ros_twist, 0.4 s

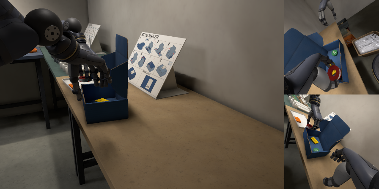R 416 -250 967, 13 12 -98, 73 66 17, 67, tips 15 6 125, 21 88 125, 4 88 125, -13 88 121, -28 90 109. L 440 66 918, -1 1 -100, -36 93 1, 45, tips 15 -16 124, 24 -76 125, 7 -76 126, -10 -42 56, -22 -42 51. Base. Camera 343 -860 1170, 33 88 -34, 94 -35 1

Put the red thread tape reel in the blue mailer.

right_twist: {linear: {x: 0.000, y: 0.000, z: 0.000}, angular: {x: 0.00, y: 0.00, z: 0.00}}
right_gripper: {position: 0.068}
right_thumb: {thumb_x: 0.000, thumb_y: 0.000, thumb_z: 0.000}
right_index: {index_x: 0.000, index_y: 0.000, index_z: 0.000}
right_middle: {middle_x: 0.000, middle_y: 0.000, middle_z: 0.000}
right_ring: {ring_x: 0.000, ring_y: 0.000, ring_z: 0.000}
right_little: {little_x: 0.000, little_y: 0.000, little_z: 0.000}
left_twist: {linear: {x: 0.045, y: -0.175, z: -0.014}, angular: {x: -0.01, y: 0.00, z: -0.36}}
left_gripper: {position: 0.030}
left_thumb: {thumb_x: 0.000, thumb_y: 0.000, thumb_z: 0.000}
left_index: {index_x: 0.000, index_y: 0.000, index_z: 0.000}
left_middle: {middle_x: 0.000, middle_y: 0.000, middle_z: 0.000}
left_ring: {ring_x: 0.000, ring_y: 0.000, ring_z: 0.000}
left_little: {little_x: 0.000, little_y: 0.000, little_z: 0.000}
cmd_vel: {linear: {x: 0.000, y: 0.000}, angular: {z: 0.000}}
